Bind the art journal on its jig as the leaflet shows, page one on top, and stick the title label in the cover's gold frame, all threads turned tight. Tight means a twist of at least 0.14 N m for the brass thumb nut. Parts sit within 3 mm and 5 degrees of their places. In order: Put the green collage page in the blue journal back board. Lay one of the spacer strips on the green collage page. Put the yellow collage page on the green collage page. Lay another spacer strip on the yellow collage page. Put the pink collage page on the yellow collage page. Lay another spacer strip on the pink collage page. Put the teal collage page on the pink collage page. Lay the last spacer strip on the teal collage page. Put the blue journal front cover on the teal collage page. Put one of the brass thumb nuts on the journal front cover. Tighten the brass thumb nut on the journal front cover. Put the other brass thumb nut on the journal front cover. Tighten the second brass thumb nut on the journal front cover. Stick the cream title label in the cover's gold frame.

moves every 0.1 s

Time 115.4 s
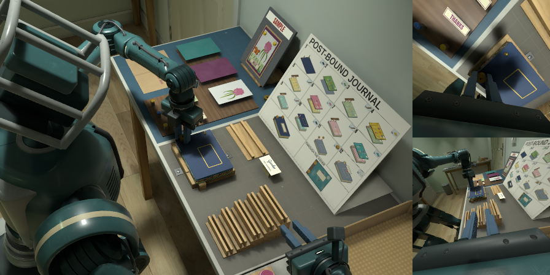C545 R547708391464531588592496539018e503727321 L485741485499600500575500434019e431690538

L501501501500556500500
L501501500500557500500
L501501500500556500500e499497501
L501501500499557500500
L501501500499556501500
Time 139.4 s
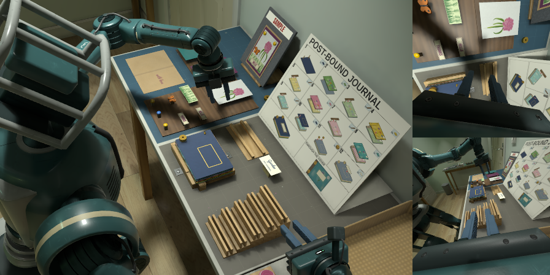C545 R547708391464531588592496539018e503727321 L512725511520598508598479507034e434684537

L521501519493461492500e506500498
L521502519493462492500e506501497
L521502519493462492500
L522503519492462492500
L522504519491462491500
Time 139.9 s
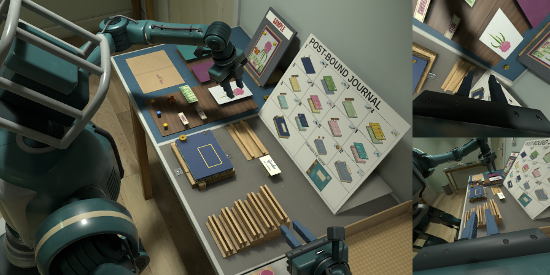C545 R547708391464531588592496539018e503727321 L523726521527596511565474571034e438685535

L522505520491462491500
L523505519490462490500
L523508519490462490500
L523509519490463490500e513506493
L523511519489465491500e513505492
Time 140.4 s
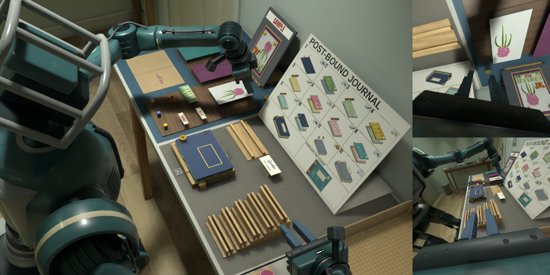C545 R547708391464531588592496539018e503727321 L537730533534593515492487599034e444689532

L523514519489467491500e514507491
L523519517492476493500e515509489
L522523516496485495500e518510487
L517519512498493498500e514507488
L510513507e509503492
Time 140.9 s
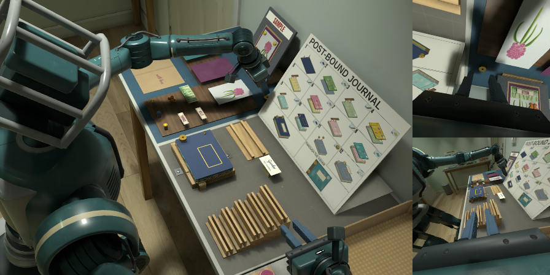C545 R547708391464531588592496539018e503727321 L547740541536592516460500591034e452693526

L505506503500500499500
hold
hold
hold
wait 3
L502507502
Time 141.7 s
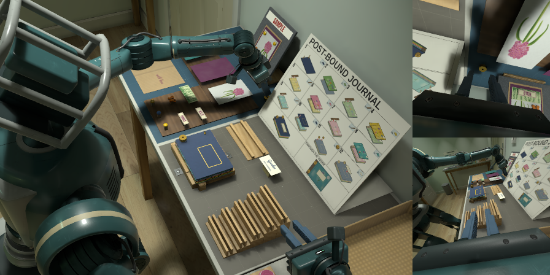C545 R547708391464531588592496539018e503727321 L548741541537591516460500592034e453694525

L504514504
L506518504501500501500
L506516504
L505514503
L504512503
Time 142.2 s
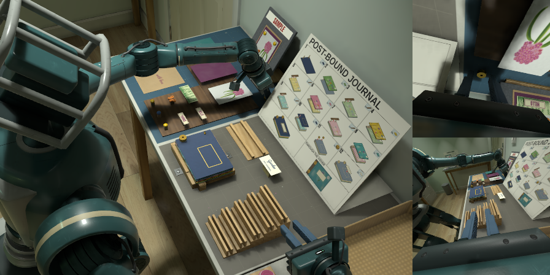C545 R547708391464531588592496539018e503727321 L551750543536592517460499592034e457697521

L504510502
L504507501
hold
L500503501
hold
hold
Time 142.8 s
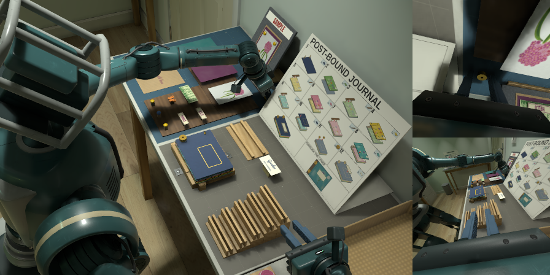C545 R547708391464531588592496539018e503727321 L552752543537591516460500592034e458698520

L500503501500500500466
hold
L499502501
L499502501
hold
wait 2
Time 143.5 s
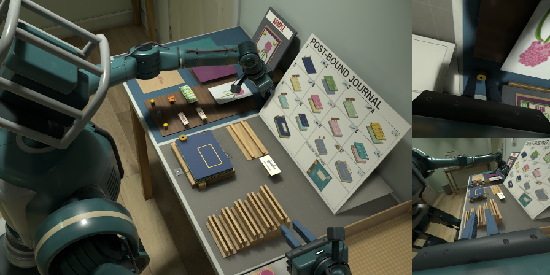C545 R547708391464531588592496539018e503727321 L552752543538591516461500592020e458698520

hold
L493491497500499501500
L486478492
L477465484
L470460477
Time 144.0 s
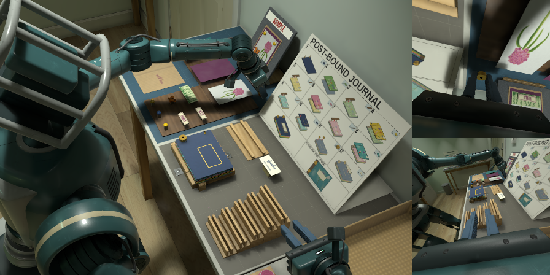C545 R547708391464531588592496539018e503727321 L545742539537591517460499592020e452696526

L464462470499498500500e469487523
L461469465499495501500e473486518
L459477461499492501500
L458483458499490501500
L458489456499488501500
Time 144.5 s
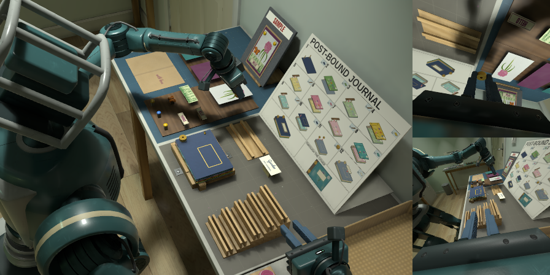C545 R547708391464531588592496539018e503727321 L524728519535591521449500586020e437690535

L458494455499486501500
L459501454500485501500
L461508455500484500500e506503497
L467515460500486500500e510504495
L475518470500489500500e510509494
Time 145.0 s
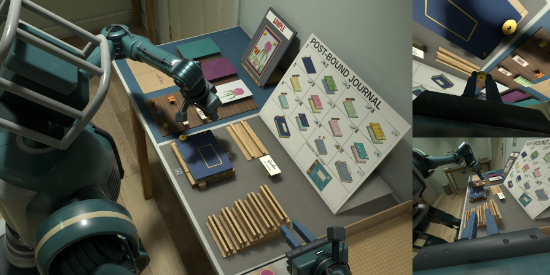C545 R547708391464531588592496539018e503727321 L504731497528591529428500570020e438692535

L484518481500493500500e507510495
L492514490500496500500
L497508496
hold
L500500499
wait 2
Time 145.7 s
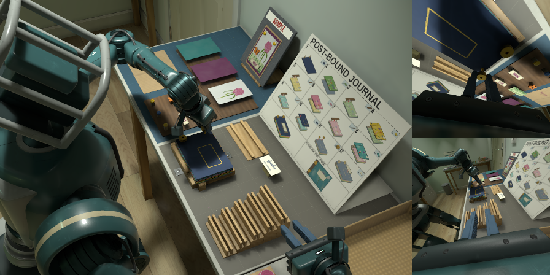C545 R547708391464531588592496539018e503727321 L501736493527591531425500566020e440695533

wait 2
L500503500
L500505500
L500506501
L500505501
L499504500
